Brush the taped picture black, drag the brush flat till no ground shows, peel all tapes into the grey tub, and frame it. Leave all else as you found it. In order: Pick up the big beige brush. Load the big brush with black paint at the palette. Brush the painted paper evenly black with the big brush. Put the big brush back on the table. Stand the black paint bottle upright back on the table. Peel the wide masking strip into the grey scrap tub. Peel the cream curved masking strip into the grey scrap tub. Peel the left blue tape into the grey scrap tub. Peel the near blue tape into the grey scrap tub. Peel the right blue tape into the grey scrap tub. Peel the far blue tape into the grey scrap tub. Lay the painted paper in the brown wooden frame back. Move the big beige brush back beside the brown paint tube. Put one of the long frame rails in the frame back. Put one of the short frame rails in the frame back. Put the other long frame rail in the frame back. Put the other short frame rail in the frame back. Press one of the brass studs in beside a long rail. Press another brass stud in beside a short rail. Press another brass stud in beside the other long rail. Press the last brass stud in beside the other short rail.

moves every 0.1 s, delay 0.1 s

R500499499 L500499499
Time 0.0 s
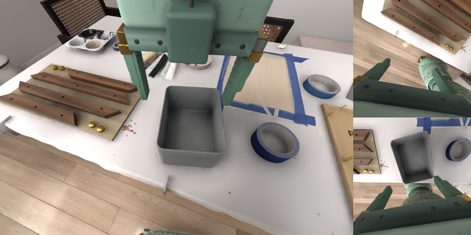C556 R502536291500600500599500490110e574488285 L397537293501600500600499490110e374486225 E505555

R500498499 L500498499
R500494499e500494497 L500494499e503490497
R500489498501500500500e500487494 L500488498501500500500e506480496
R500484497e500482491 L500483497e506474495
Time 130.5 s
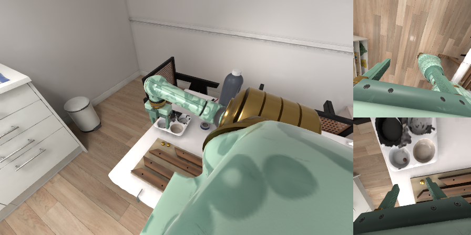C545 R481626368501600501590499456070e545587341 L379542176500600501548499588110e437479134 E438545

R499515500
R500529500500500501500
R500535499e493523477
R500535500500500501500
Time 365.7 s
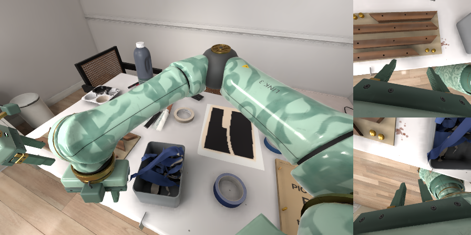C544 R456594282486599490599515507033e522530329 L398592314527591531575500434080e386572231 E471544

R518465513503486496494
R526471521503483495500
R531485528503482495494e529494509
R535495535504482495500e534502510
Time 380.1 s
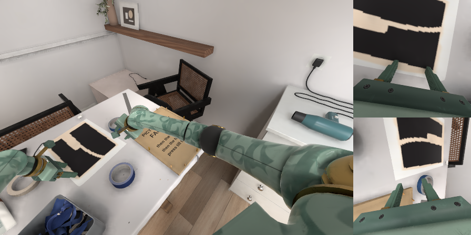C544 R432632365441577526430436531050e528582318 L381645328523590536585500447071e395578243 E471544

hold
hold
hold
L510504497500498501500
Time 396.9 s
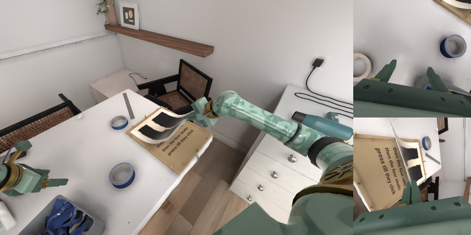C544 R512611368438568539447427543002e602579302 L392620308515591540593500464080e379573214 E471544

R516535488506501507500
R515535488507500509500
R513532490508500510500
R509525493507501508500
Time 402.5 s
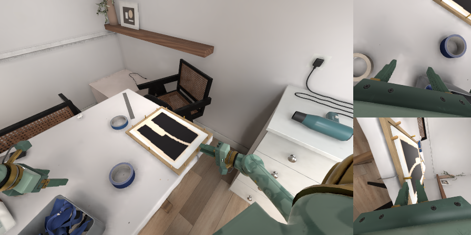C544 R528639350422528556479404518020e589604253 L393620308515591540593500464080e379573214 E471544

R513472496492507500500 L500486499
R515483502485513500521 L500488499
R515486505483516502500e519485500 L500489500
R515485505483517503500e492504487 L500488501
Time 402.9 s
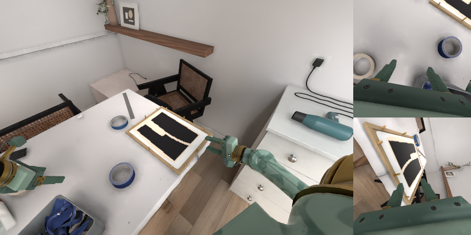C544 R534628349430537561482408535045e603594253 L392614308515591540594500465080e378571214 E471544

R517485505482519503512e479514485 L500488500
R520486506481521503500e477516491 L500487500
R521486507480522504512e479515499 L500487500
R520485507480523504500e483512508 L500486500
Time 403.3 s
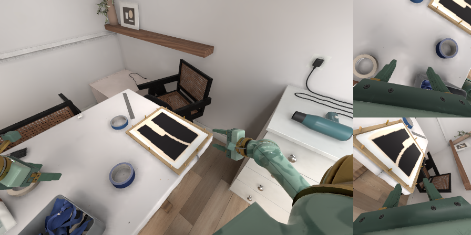C544 R543621352450554568504424564069e595600248 L392608308515591540593500464080e376568215 E471544

R519485505480523504500e489509517 L500487500
R517486504481522504500e495506524 L500487500
R516486504481521504500e499503530 L500489500
R515485503481522504500e502499536
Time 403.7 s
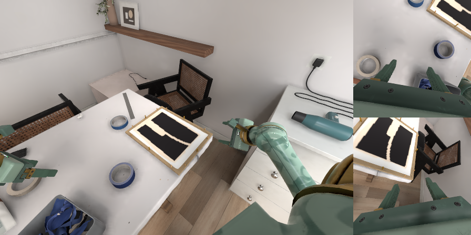C544 R551615354467569565530442576069e593602254 L392603308515591540593500464080e376566215 E471544

R513486502480522504500e506494540
R511487501481522504500e510489542
R510487500481522504500e514483543
R509487499481522503500e520475543
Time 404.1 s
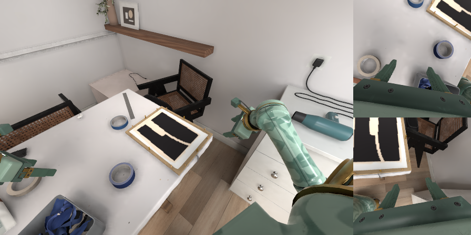C544 R556609355483584552559467573069e595600270 L392603308515591539593500464080e375565215 E471544

R507489499484518502500e519473535
R504494499492509501500
hold
hold
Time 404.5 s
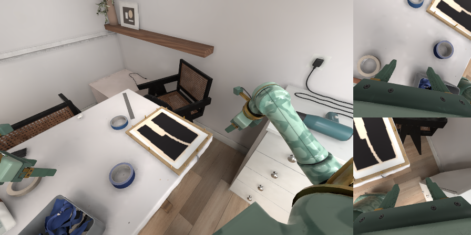C544 R559605355491591539575480564069e602591284 L392603308515591540593500464080e375566216 E471544

hold
B500500501
B501499505
B502499512
B502498519
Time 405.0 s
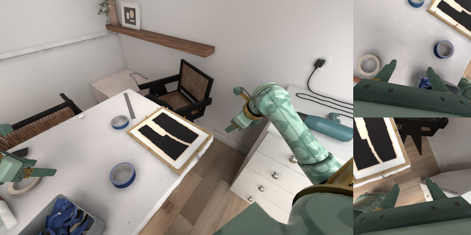C544 R559605355491591539574480564069e602591283 L392603308515591540593500464080e375566216 E471544

B503498525
R500499499 B505497532
B506496538
B506496543
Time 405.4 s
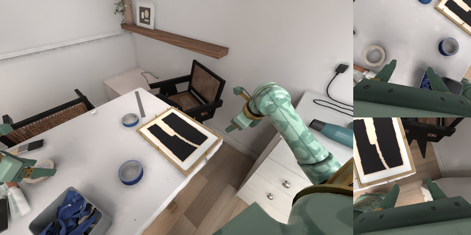C544 R559605355491591539574480564069e603591282 L392603308515591540593500464080e375566217 E471544

B506496549
L500499499 B507495555
B509494559
B509494563
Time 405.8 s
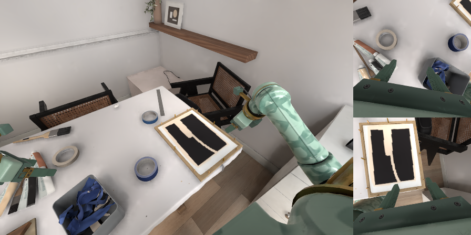C544 R559605355491591539574480564069e603591281 L392603308515591540593500464080e375566218 E471544

B509494567
B510493571
B511493575
B511493578
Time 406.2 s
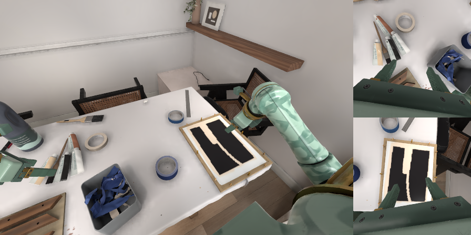C544 R559605355491591539574480564069e604591280 L392602308515591540593500464080e375566219 E471544

B511493579
B512493581
B512493582
B512493582
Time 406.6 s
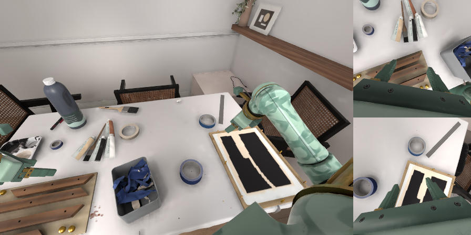C544 R559605355491591539574480564069e604591280 L392602308515591540593500464080e375566219 E471544

B512492582
B512492582
B511493581
B511493579
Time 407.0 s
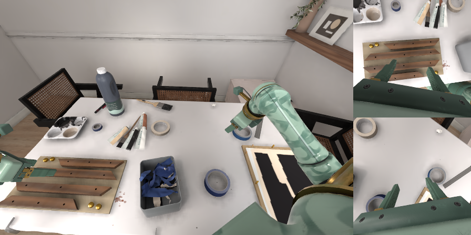C544 R559605355491592539574480564069e604591280 L392602308515591540593500464080e375566219 E471544

B511493577
B511493574
B510494571
B509494567
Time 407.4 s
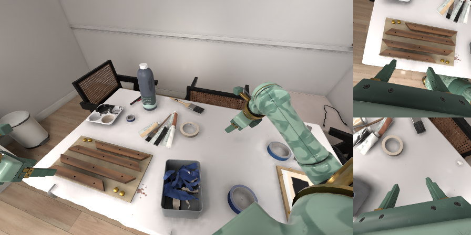C544 R559605355491592539574480564069e604591280 L392603308515591540593500464080e375566218 E471544

B509494563
B508495559
B507495554
B507495548
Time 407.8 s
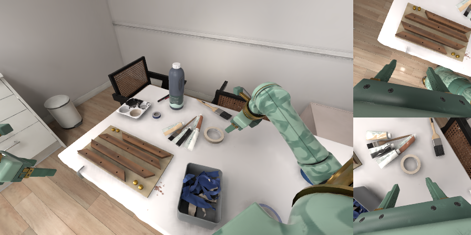C544 R559605355491592539574480564069e603591281 L392603308515591540593500464080e375566218 E471544

B506496542
B505497537
B504497531
B504497524
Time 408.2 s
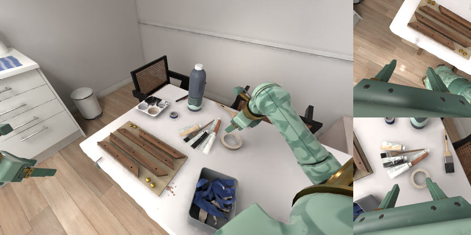C544 R559605355491592539574480564069e603591282 L392603308515591540593500464080e375566217 E471544

B503498518
B501499511
B500500505
hold
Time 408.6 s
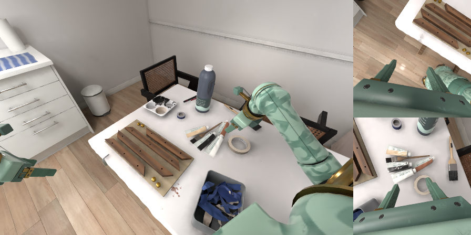C544 R559605355491591539574480564069e602591284 L392603308515591540593500464080e375566215 E471544

hold
hold
R518509515499502500500
R537518530499503501500
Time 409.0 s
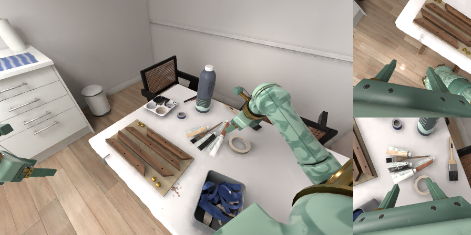C544 R560606356491592539575480564069e602591284 L392603308515591540593500464080e375566215 E471544

R543522535499503501500e488509503
R543522535499504500500e489505509
R542521535499504500500e492499514
R543521536500504500500e494495518
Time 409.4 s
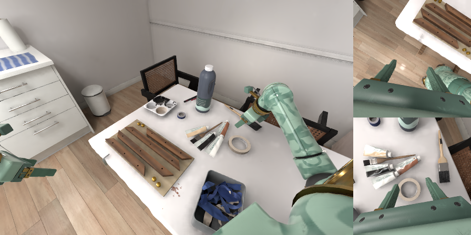C544 R578616371492593537578483560069e598594285 L392602308515591540593500464080e375566215 E471544

R543521535500504500500e496492521
R543521535499504500500e496488525
R543521536499504500500
R539519533500504500500
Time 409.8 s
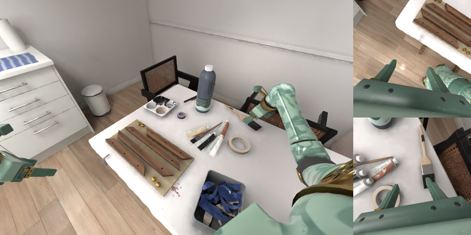C544 R600627389493594534582486556069e595587299 L392603308515591540593500464080e375566215 E471544

R525511520
hold
hold
hold
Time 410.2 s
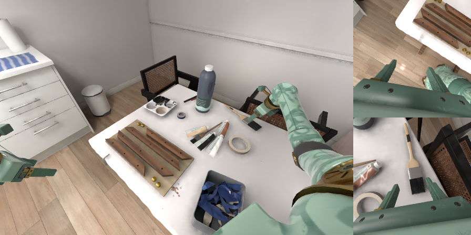C544 R606630394493594535583486554069e595584304 L392603308515591540593500464080e375566215 E471544

hold
hold
hold
R500500501
R500500501
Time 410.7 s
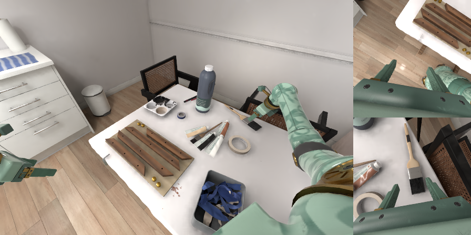C544 R606630394494593535583485554069e595584304 L392603308515591540593500464080e375566216 E471544

hold
hold
R500514511500501500500
R501528522
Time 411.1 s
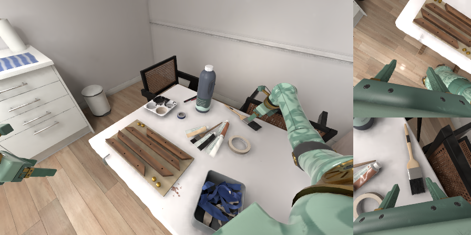C544 R606631395494593535583485554069e594584304 L392603308515591540593500464080e375566216 E471544

R500529521
R500525513
R500521506
R500517502
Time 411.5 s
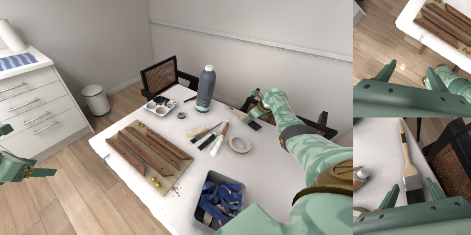C544 R606643402494594535583486554069e588578315 L392603308515591540593500464080e375566215 E471544

R500510501
hold
hold
hold
R500500500500501500460
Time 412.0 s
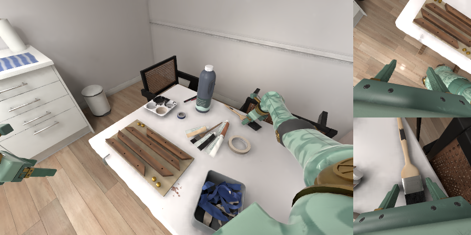C544 R606647403494593535583485554069e585575318 L392603308515591540593500464080e375566216 E471544

R500500500500501500460
R500499499500500500460
R500499499500500500490
R500498500500500500490
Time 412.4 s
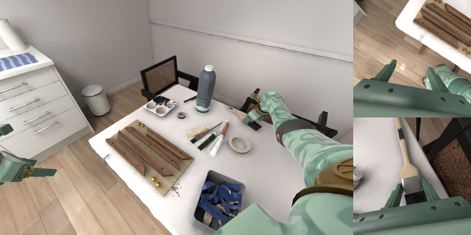C544 R606647403494594535584485553050e585576318 L392603308515591540593500464080e375566215 E471544

R500492500500500500490
R500486500
R500489499
R500495499
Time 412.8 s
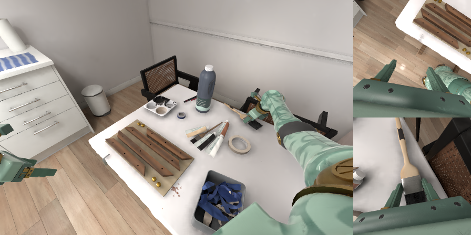C544 R606644403494594535584485553050e586577317 L392603308515591539593500464080e375566215 E471544

hold
hold
R509500493501495500500
R518499485501490500500
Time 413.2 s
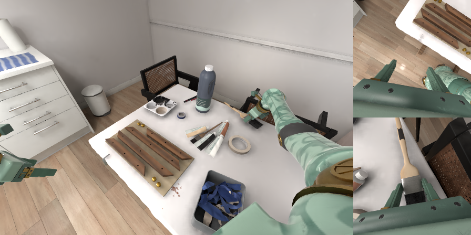C544 R606643403494594535584485553050e587577316 L392603308515591540593500464080e375566215 E471544

R521499483500489500500
R520500483500489500500
R518502484500490500500
R515504487500492500500
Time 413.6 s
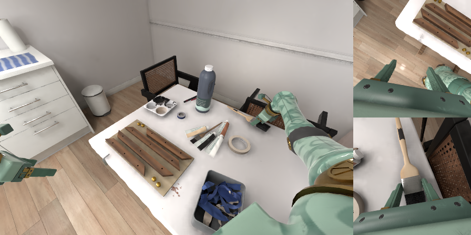C544 R614643396489593534574485566050e593577312 L392603308515591540593500464080e375566215 E471544

R509507493500495500500
R503509497500498500518
R500506499
hold
